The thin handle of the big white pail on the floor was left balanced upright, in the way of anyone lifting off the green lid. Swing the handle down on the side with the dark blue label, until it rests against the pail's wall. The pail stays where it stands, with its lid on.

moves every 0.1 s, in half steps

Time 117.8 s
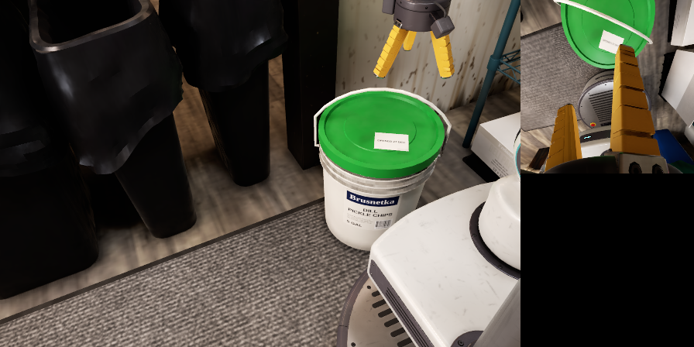C545 R560615427500600500593500536101e572514375

R500502500
R498518506500496500500
R492542514500488500500
R483564527500480500500
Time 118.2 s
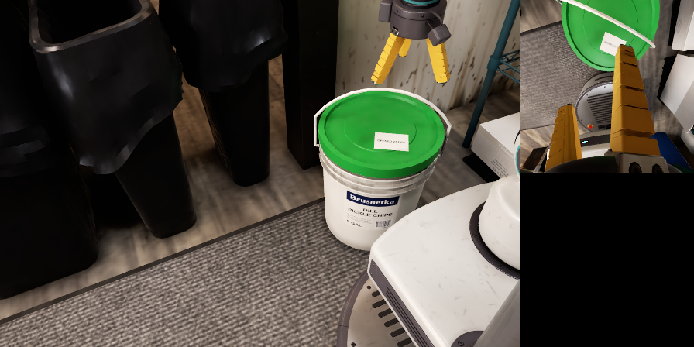C545 R559620429500600500591500541101e571515379

R475578539500476500500
R469580551500472500500
R463572560500472500500
R456558569502472501500
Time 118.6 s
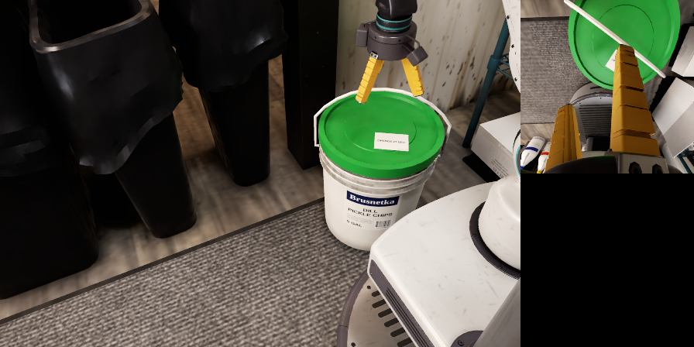C545 R552636441500600499581500559101e565527394

R452544576502472501500
R455528571502476501500
R464516558502482501500
R476506537502488501500
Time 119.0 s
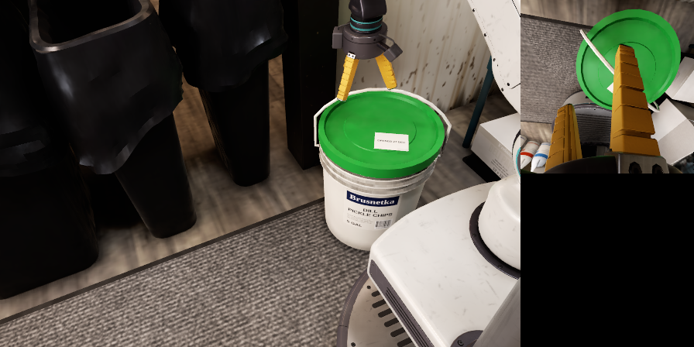C545 R543642454500600499570500571101e560540404

R491502516
hold
hold
hold
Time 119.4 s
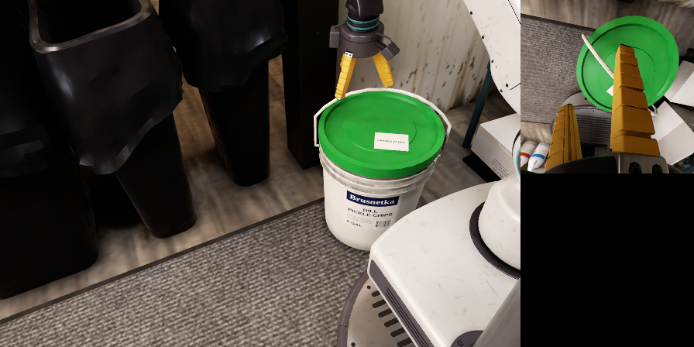C545 R542642455500600500569500572101e559542405

R502504501
R502530501
R503558500
R502570494
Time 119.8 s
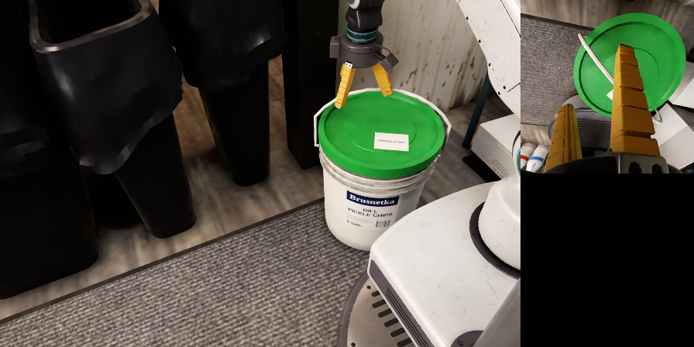C545 R543650455500600500569500572101e558545407

R497564483
R485548458
R474534436
R460526428500502500500
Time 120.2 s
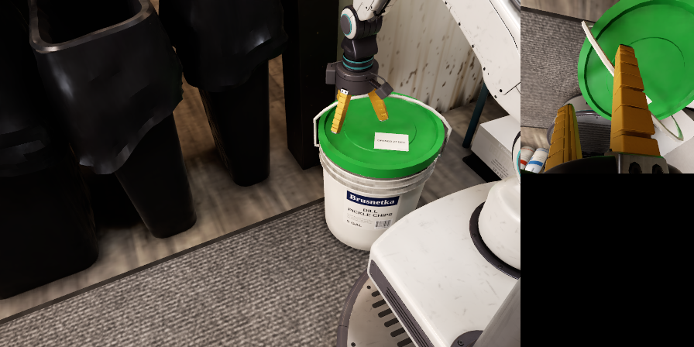C545 R539660445500600500570500572101e555548407

R446524430500504500500
R424526449500500500500
R407534469500496500500
R405548479500488500500
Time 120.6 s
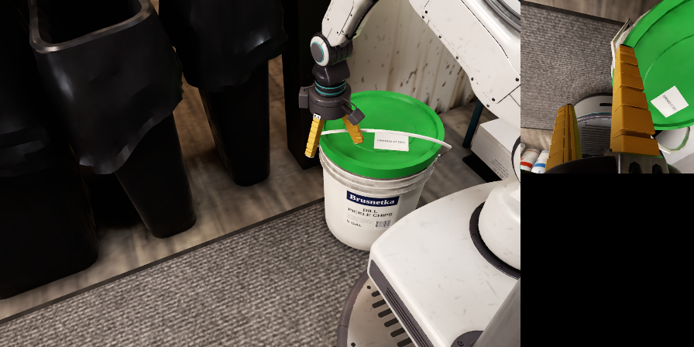C545 R521667435500600500569500573101e543550403

R412560480500480500500
R423568480500472500500
R435572481502468501500
R452574478502468501500
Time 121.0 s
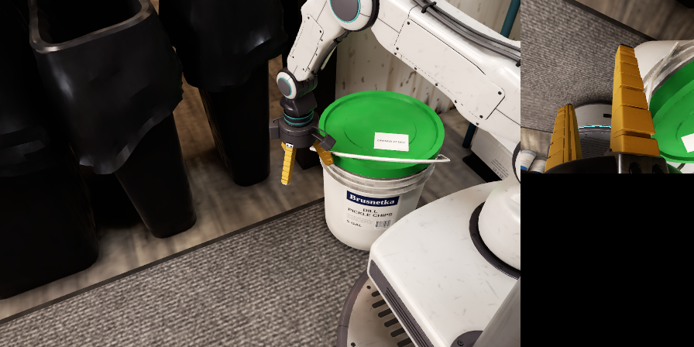C545 R505681431500600500552500585101e530564402

R468574475502468501500
R485576470502468501500
R494578467500470500500
R502580470500470500500
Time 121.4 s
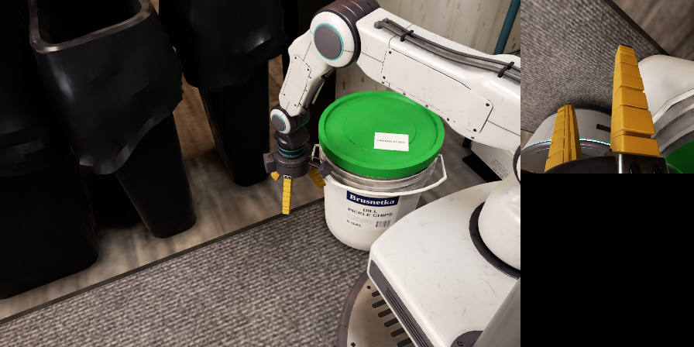C545 R502698424501600500531500595101e524578400

R506580477500470500500
R511578488502470501500
R512574496502472501500
R514566505500476500500
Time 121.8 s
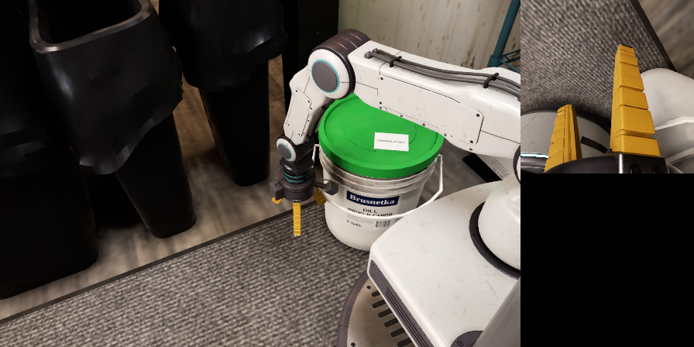C545 R504715422500600500509500600101e523592401

R514558512500480500500
R511548515500484500500
R510538514500488500500
R508532510
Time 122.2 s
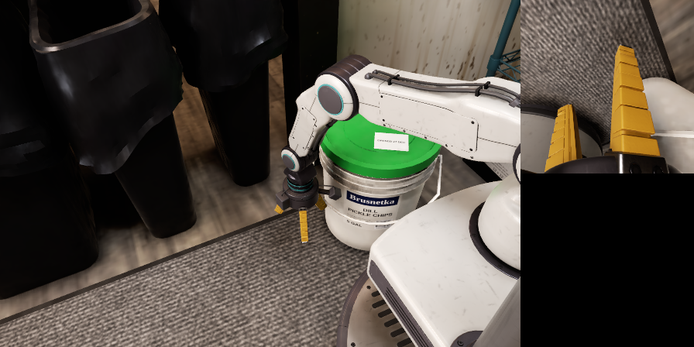C545 R506725425500600500498500600100e526604401

R505528506
R504516501
hold
R500500500
hold
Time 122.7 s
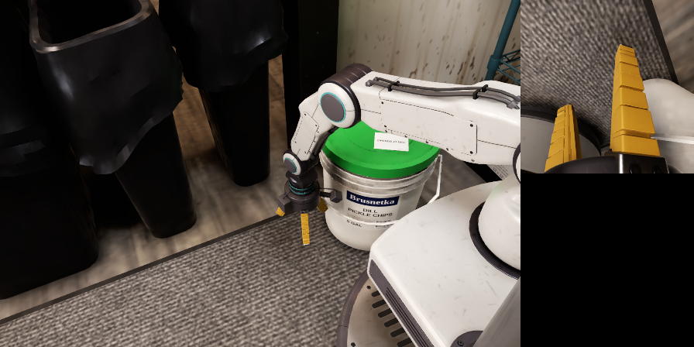C545 R507728425500600500498500600101e527609401

R497500498
R482496490
R468488480
R455468473
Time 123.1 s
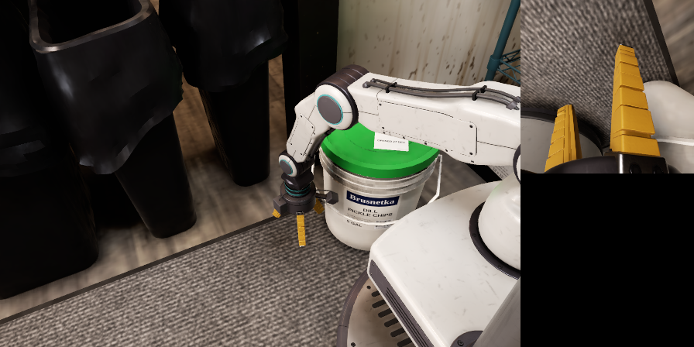C545 R504727424500600500498500600101e525608399

R452446471
R454426472
R461414475
R466408479
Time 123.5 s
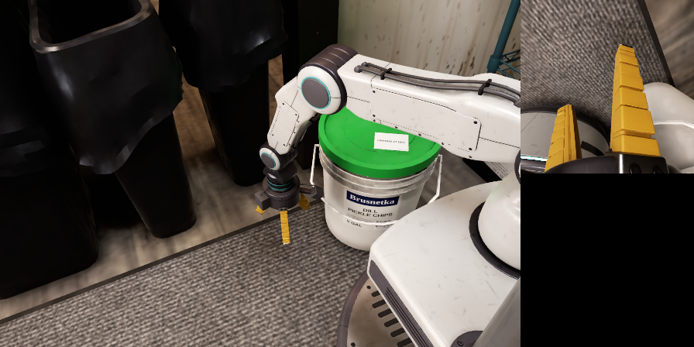C545 R493712417500600500498500600101e518593395

R471408482500500500500
R479420488
R489436492
R495466497
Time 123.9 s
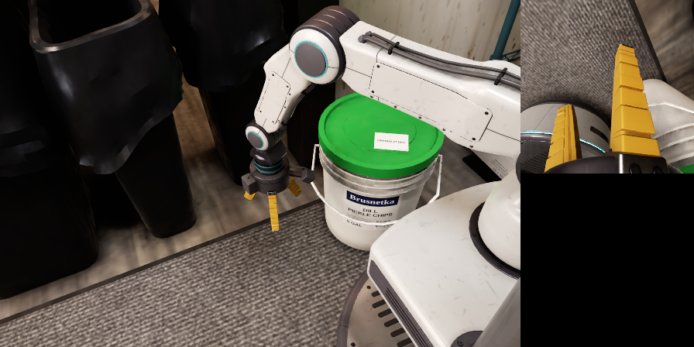C545 R489694414500600500498500600101e516577391

R498490499
hold
hold
hold
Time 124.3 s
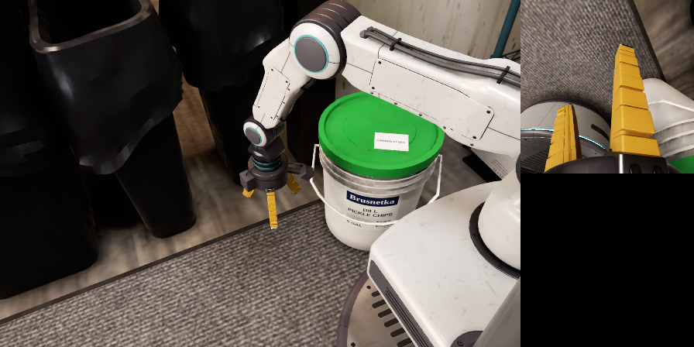C545 R488693414500600500498500600101e516576391

hold
hold
hold
hold
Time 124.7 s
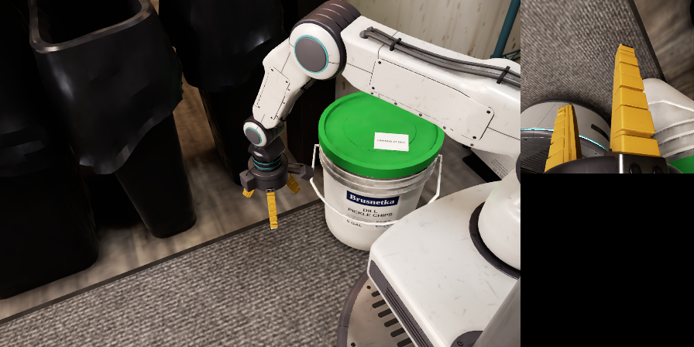C545 R488693414500600500498500600101e516576391

done
